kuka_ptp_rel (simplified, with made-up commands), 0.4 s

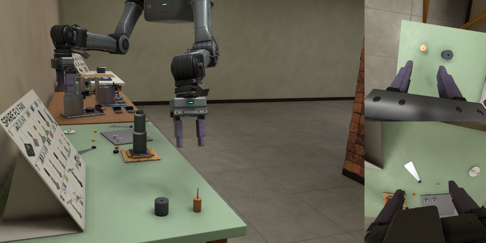R joints 29 -15 -24 68 0 -100 28, 541 22 259, 0 0 -100, 0 -100 0, 94. L joints 11 21 36 70 -3 -75 -148, 420 675 180, 10 28 -95, 92 -38 -1, 51. Torso joints 625. Base. Camera 959 1319 438, -60 -76 -23, -79 61 3

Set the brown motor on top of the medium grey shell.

R: PTP_REL {A1 -0.03, A2 0.04, A3 0.01, A4 0.07, A5 -0.01, A6 -0.04, A7 -0.01}
L: PTP_REL {A1 4.67, A2 5.12, A3 -0.62, A4 -11.17, A5 -0.29, A6 6.44, A7 1.03}
